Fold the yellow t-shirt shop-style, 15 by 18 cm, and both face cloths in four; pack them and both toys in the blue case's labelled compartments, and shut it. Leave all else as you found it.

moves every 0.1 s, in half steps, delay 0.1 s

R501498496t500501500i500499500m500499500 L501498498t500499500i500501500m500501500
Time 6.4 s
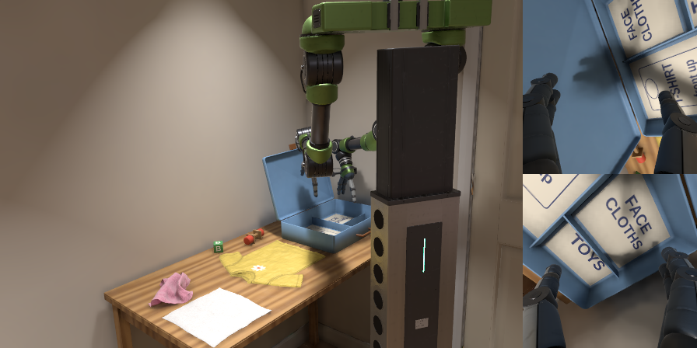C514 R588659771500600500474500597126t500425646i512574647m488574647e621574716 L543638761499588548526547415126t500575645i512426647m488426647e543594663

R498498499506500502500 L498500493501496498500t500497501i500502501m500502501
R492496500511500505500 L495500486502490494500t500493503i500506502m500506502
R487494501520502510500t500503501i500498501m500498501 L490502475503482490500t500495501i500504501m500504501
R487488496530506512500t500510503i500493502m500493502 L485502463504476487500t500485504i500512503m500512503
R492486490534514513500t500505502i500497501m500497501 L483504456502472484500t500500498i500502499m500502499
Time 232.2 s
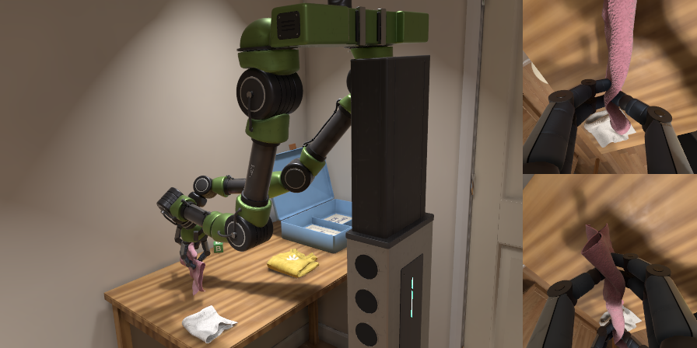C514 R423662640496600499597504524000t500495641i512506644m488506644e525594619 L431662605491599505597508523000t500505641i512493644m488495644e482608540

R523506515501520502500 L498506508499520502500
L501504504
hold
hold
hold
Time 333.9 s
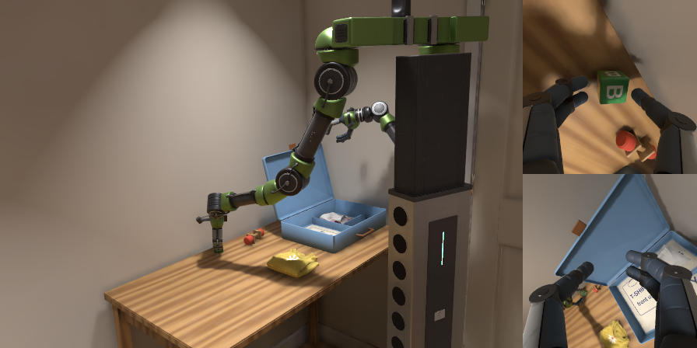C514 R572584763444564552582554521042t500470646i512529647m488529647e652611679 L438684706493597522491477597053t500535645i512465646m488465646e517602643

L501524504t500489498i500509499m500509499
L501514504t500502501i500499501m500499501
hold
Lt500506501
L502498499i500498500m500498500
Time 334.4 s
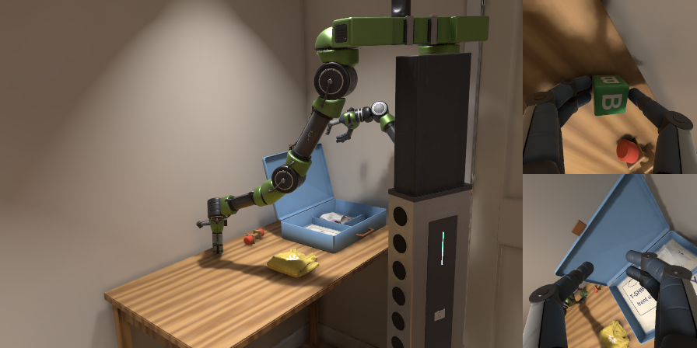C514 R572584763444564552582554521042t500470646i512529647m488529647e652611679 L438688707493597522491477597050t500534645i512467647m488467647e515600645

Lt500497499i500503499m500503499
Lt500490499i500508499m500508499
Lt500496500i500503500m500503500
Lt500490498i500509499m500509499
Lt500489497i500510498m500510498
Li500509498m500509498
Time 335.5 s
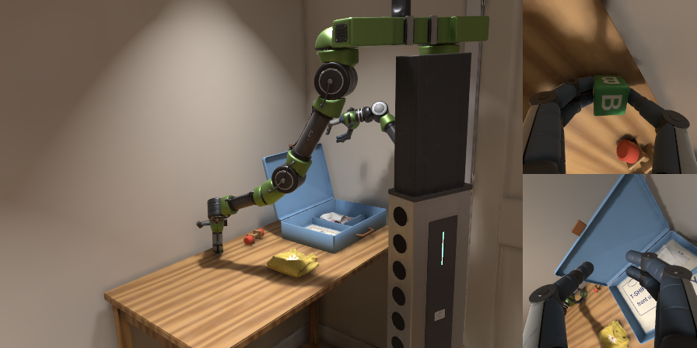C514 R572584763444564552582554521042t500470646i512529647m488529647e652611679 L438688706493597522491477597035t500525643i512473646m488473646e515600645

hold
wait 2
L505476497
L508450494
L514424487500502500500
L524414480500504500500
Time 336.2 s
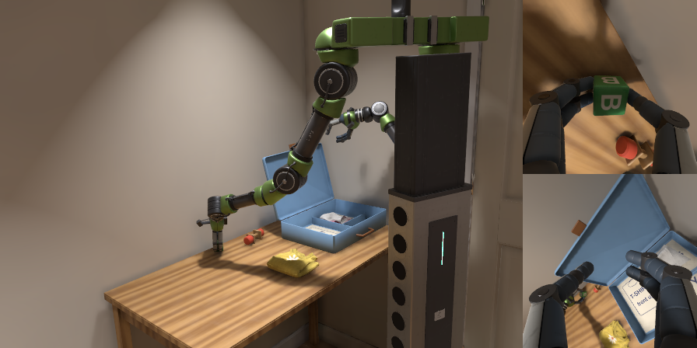C514 R572584763444564552582554521042t500470646i512529647m488529647e652611679 L439683706493597522491477597035t500525643i512473646m488473646e519603643

L544416475500510500500
L563424474500516500500
L584434473500520500500
L602440476500522500500
L616450478500522500500
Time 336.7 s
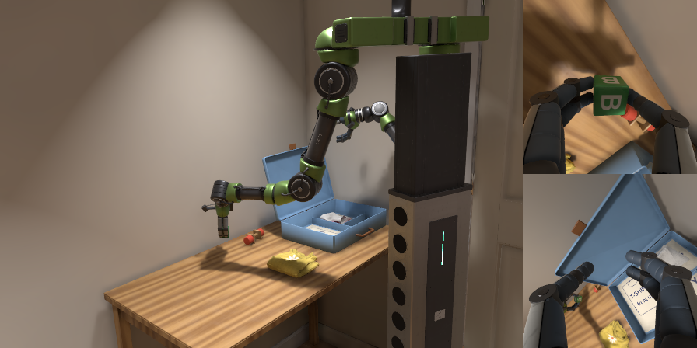C514 R572584762444564552582554521042t500470646i512529647m488529647e652611679 L450667701495597523500477597035t500525643i512473646m488473646e534608636

L621458481500522500500
L618468485501520498500
L613476490501520498500
L609484495501520498500
L608488501500520500500
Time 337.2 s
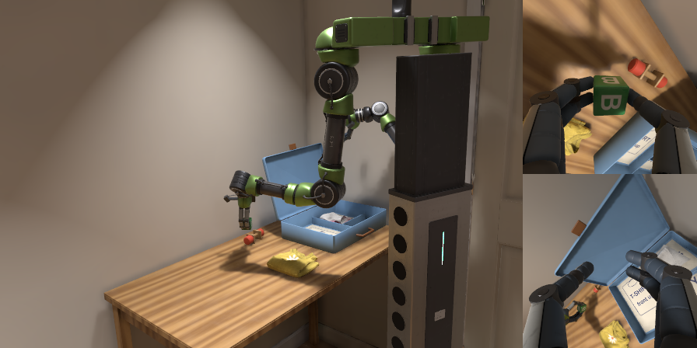C514 R572584763444564552582554521042t500470646i512529647m488529647e652611679 L475659698498597523515477596035t500525643i512473646m488473646e552611628

L609490505500518500500
L612490508500518500500
L615490511501518498500
L617490513501518498500
L616492517501518498500
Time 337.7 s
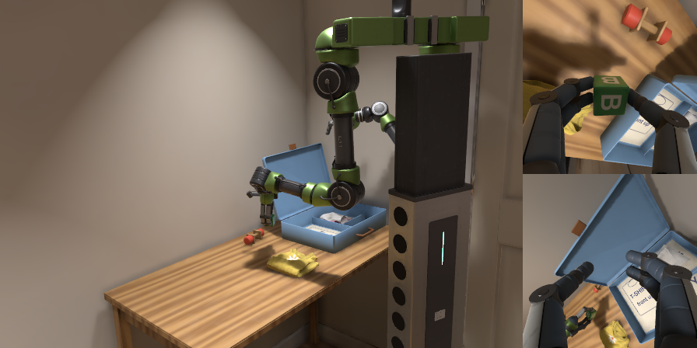C514 R572584763444564552582554521042t500470646i512529647m488529647e652611679 L499657699501597523528478593035t500525643i512473646m488473646e565610619

L616494522501518498500
L615494525501518498500
L615494527501518498500
L612494531502518501500
L611496533502518501500
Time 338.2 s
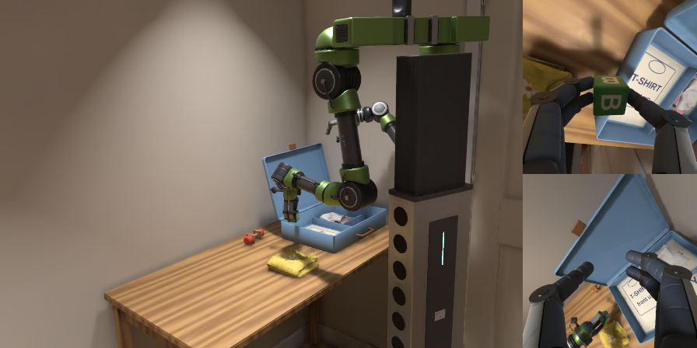C514 R572584763444564552582554521042t500470646i512529647m488529647e652611679 L524656705504597522540478589035t500525643i512473646m488473646e569609609

L608496536502518499500t500470487i500529488m500529489
L606498537501518498500
L602498543501516498500
L601500546501514498500
L603500549501512498500
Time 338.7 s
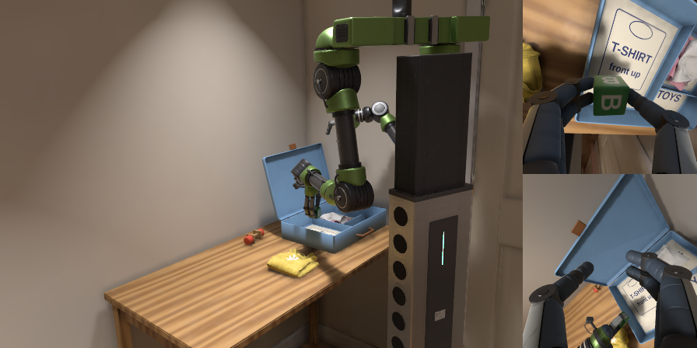C514 R572584763444564552582554521042t500470646i512529647m488529647e652611679 L547656713507597522552478583034t500525643i512473646m488473646e562609606

L604502551501512498500
L605502556502512501500
L605504556502512501500
L602506559502512499500
L600508561501510498500
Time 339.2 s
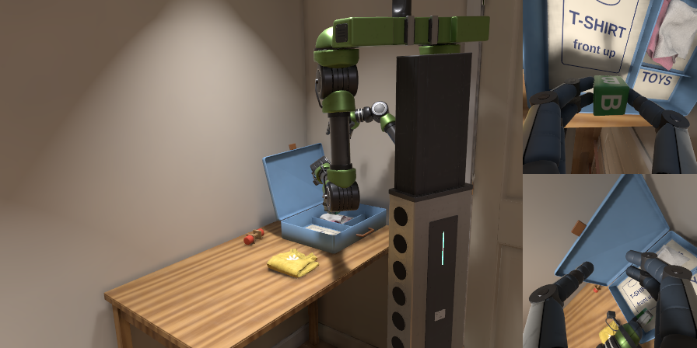C514 R572584763444564552582554521042t500470646i512529647m488529647e652611679 L569657726508597521559478578034t500525643i512473646m488473646e555611615

L598510560501510498500
L596510559501512498500
L592512558501512498500
L588514557501512498500
L582522556
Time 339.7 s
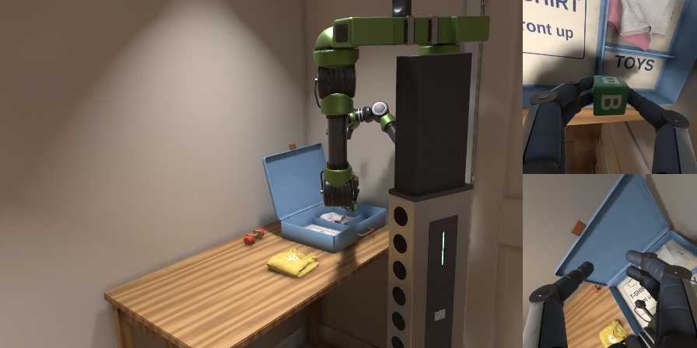C514 R572584763444564552582554521042t500470646i512529647m488529647e652611679 L590659739511597520565478573034t500525643i512473646m488473646e556611632

L577534552
L571554551502502501500
L566568547
L553566540
L538552527
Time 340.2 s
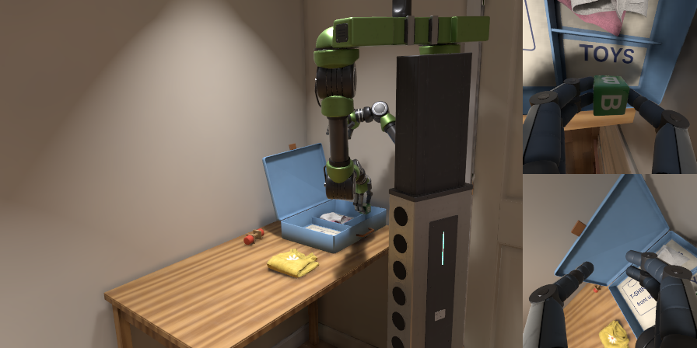C514 R572584763444564552582554521042t500470646i512529647m488529647e652611679 L606670751511597520567478571034t500525643i512473646m488473646e562609647

L521530514
hold
hold
hold
hold
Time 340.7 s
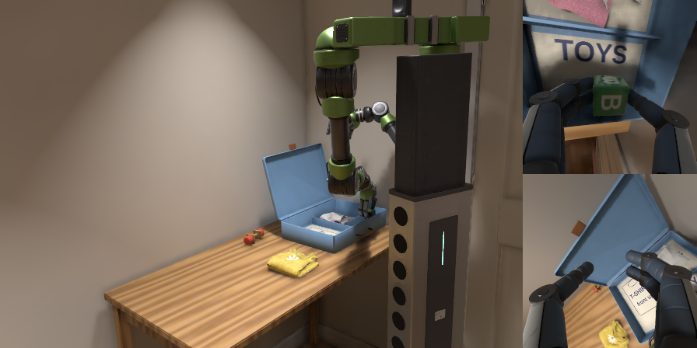C514 R572584763444564552582554521042t500470646i512529647m488529647e652611679 L610675754511597520567477571034t500525643i512473646m488473646e564608650

hold
hold
hold
L499500498
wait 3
L501504498t500471488
L501510496
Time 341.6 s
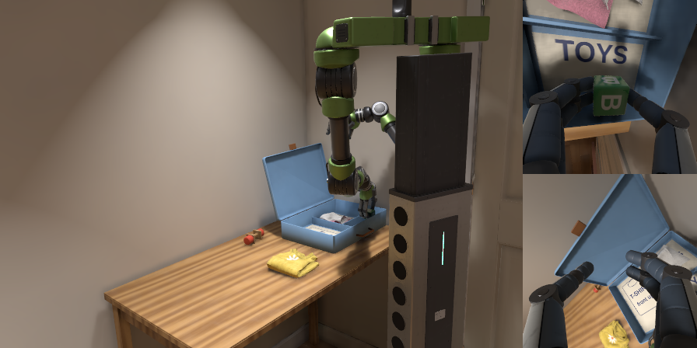C514 R572584763444564552582554521042t500470646i512529647m488529647e652611679 L610676754512597520567477571035t500525644i512473646m488473646e563608650

L503520497
L503526497
L503530497
L503532497
L501530498
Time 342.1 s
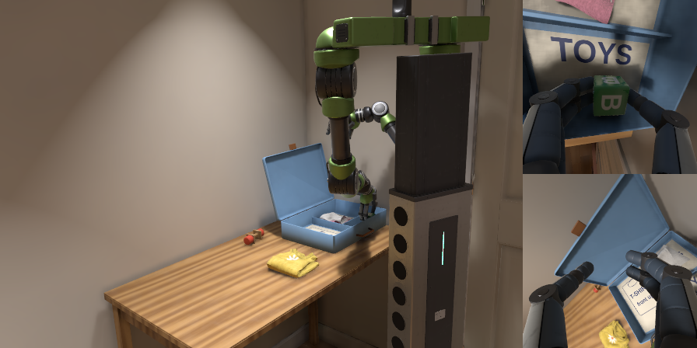C514 R572584763444564552582554521042t500470646i512529647m488529647e652611679 L610682753511597520567477571035t500525644i512474646m488473646e564608651

L501530498
L499524498
L501520496t500477492i500523492m500522492
Lt500492498i500508498m500508498
Lt500501500i500499500m500499500
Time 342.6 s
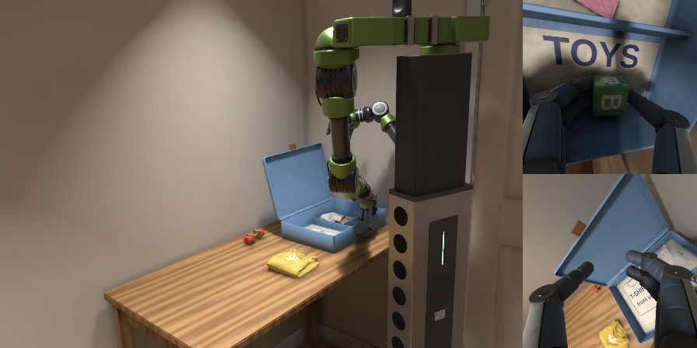C514 R572584763444564552582554521042t500470646i512529647m488529647e652611679 L610687753511597520567477571035t500526644i512473646m488473646e565607653

Lt500502500i500498500m500498500
hold
hold
Lt500502500i500497500m500497500
Lt500503500m500496500
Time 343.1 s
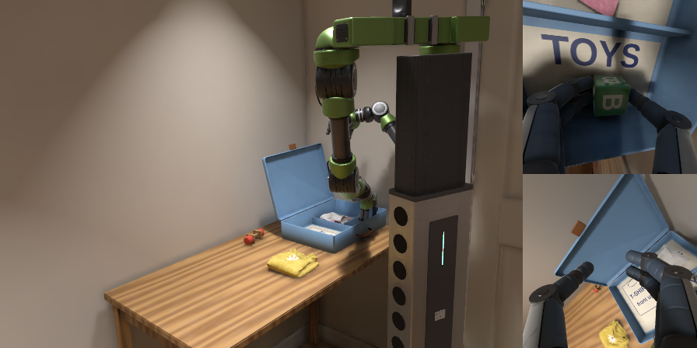C514 R572584763444564552582554521042t500470646i512529647m488529647e652611679 L610687753511597520567477571041t500529644i512471646m488471646e565607653

Lm500497500
Li500498500
Lt500503501i500497500m500498500
Lt500504501i500497500m500498500
hold
hold
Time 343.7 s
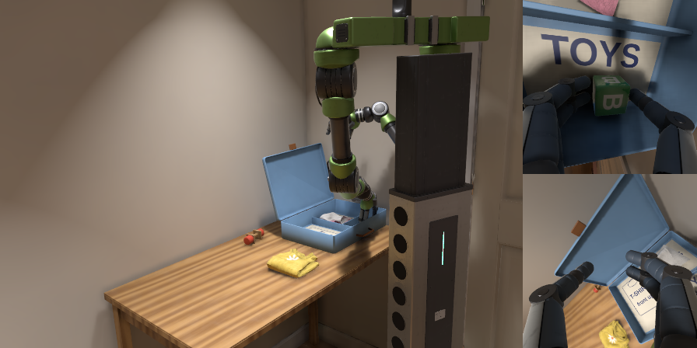C514 R572584763444564552582554521042t500470646i512529647m488529647e652611679 L610687753512597520567477571051t500535645i512466646m488466646e565607653

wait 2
L499474498
L496448499t500501500
L489418495
L476404489500498500500
L452398479501496502500
